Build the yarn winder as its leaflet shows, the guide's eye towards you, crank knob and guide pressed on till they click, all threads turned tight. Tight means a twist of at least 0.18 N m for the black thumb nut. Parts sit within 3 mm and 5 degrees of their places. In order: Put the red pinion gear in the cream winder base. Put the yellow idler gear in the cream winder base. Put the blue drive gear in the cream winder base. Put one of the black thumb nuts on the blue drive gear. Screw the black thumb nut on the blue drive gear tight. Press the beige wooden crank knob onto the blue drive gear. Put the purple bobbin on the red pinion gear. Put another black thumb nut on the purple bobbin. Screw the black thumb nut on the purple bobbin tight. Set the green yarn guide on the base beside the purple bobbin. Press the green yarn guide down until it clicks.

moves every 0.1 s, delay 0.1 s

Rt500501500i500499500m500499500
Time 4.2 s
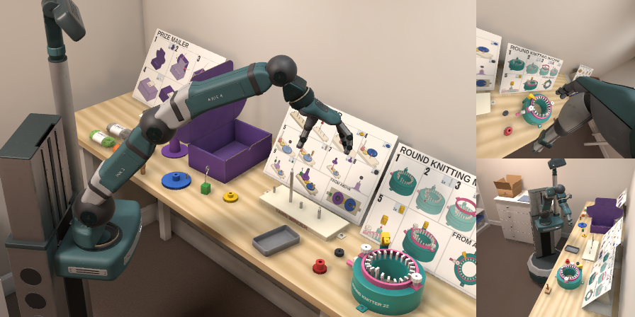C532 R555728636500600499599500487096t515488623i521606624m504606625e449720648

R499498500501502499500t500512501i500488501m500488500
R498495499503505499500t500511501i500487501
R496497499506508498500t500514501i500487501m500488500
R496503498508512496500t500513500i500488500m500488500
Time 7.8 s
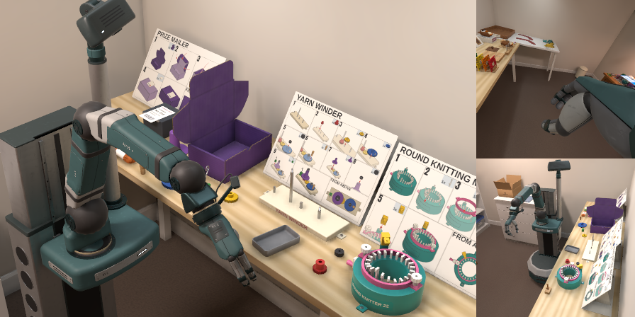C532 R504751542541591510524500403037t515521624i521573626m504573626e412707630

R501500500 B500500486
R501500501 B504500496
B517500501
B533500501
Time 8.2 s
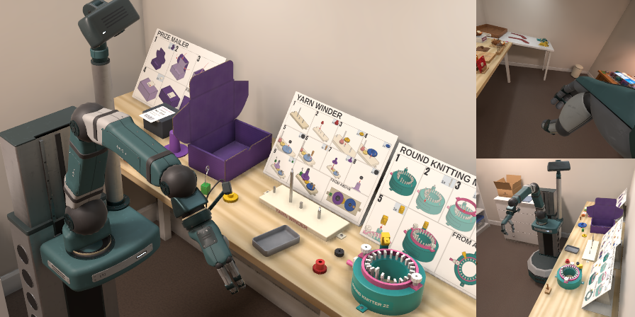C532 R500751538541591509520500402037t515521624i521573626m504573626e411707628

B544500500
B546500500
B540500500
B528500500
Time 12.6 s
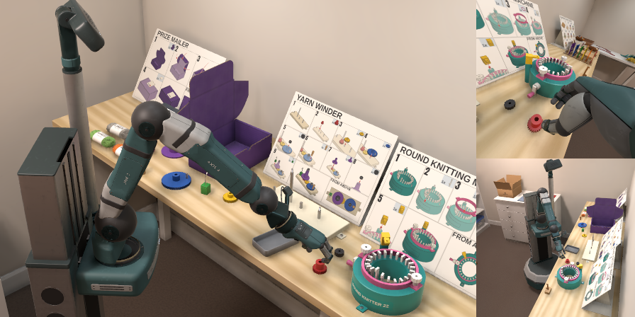C532 R555808629525591534580500441037t515521624i521573626m504573626e447709634

R500500500
hold
R500501501
R503507505
R506515509500498500500
R508522511500498500500
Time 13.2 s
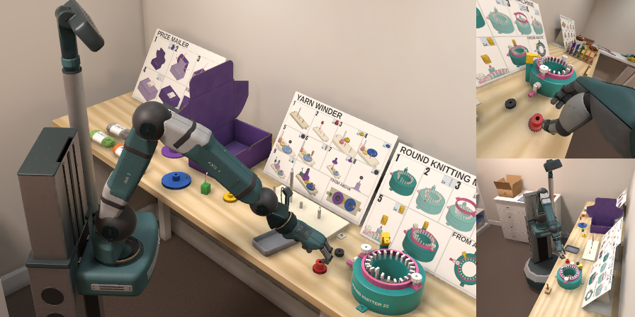C532 R556810630525591534581500441037t515521624i521573626m504573626e448709634

R508524512500498500500
R505520508
R502514504500499500500
R500509502
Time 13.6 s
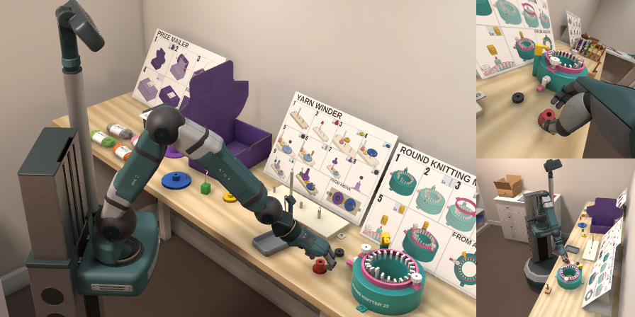C532 R559819634524591535582500443037t515521624i521573626m504573626e456713635

R501505501
R500502500
hold
R500500500
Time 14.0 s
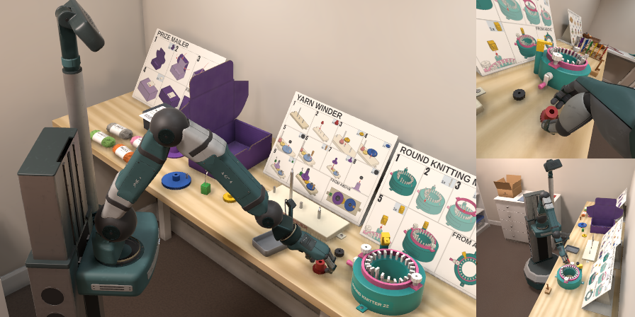C532 R559822634524591535583500444037t515521624i521573626m504573626e458714635

hold
Rt500505500i500494500m500494500
hold
Rt500505500i500494500m500494500
Rt500504500i500494500m500494500
Rt500504500i500494500m500494500
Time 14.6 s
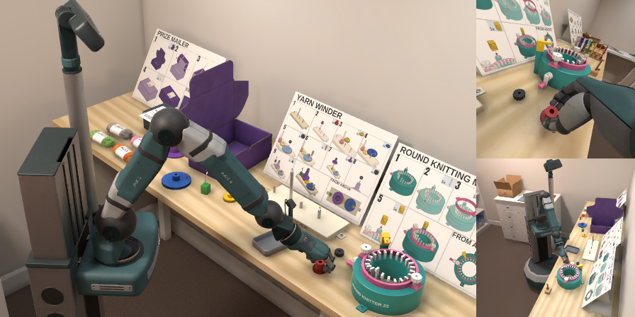C532 R559822634524591535583500444027t516525624i521567626m504568626e458714635

Ri500494500m500497500
Rt499499500i500494500m500500499
Rt500506499i500496499m500498499
Rt501512497i499493497m500496498
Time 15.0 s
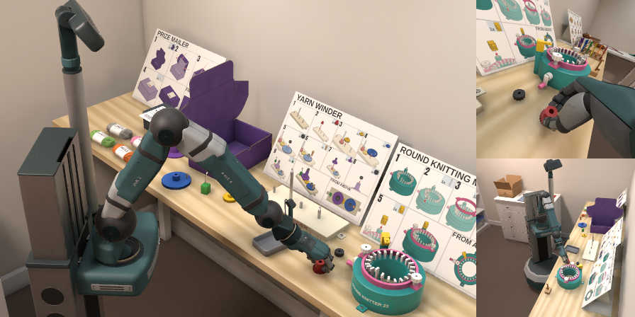C532 R559822634524591535583500444022t516526625i521562626m504564626e458714635

Rt501516496i499493497m500495499
R500498500t501509498i500495498m500498499
R500486500t501509498i500493498
R500471501t501510497m500498499
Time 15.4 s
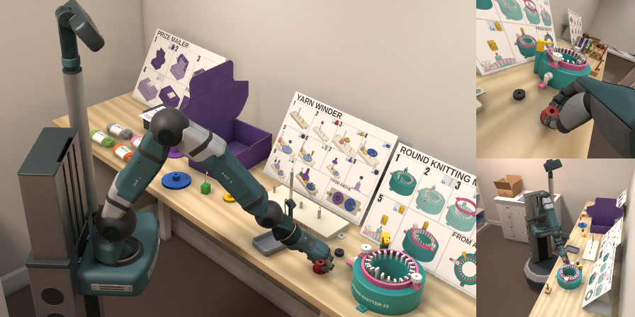C532 R559822634524591535583500444019t515528624i521562626m504562625e458714635

R499457503t501512497i499491497m500496499
R499449506500499500500
R498447512500497500500i499490497
R496450520500496500500t502513497
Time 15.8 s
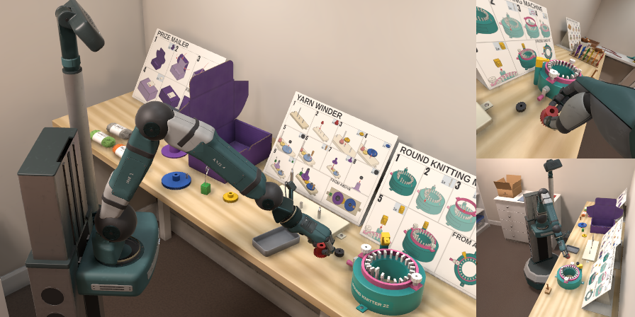C532 R559804636524590535583500444018t515528624i521562625m504561625e447709636

R494457530500494500500
R493465539500492500500t502515496i500489497m500496499
R492476547500490500500t501516495i500488496
R491484553500489500500
